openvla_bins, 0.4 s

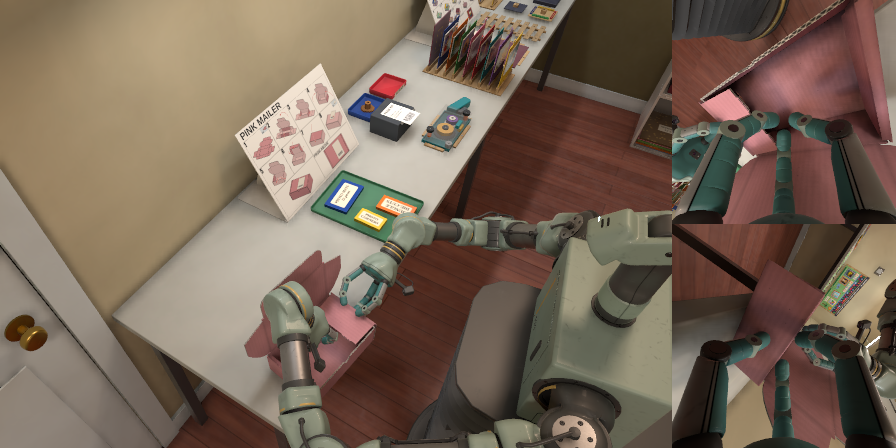R 42 200 1206, -59 78 -20, -23 -40 -89, 34, tips 0 -27 147, 22 10 146, -22 10 146. L -41 260 1126, 20 45 87, -61 75 -25, 14, tips 0 15 147, 13 -7 147, -13 -8 146. Base. Camera 1105, 0 -66 -75

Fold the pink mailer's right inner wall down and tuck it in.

128 132 131 129 130 126 54 128 129 128 128 129 128 128 130 129 139 110 125 141 135 121 26 128 128 128 128 128 128 128 128 128 128 128 128
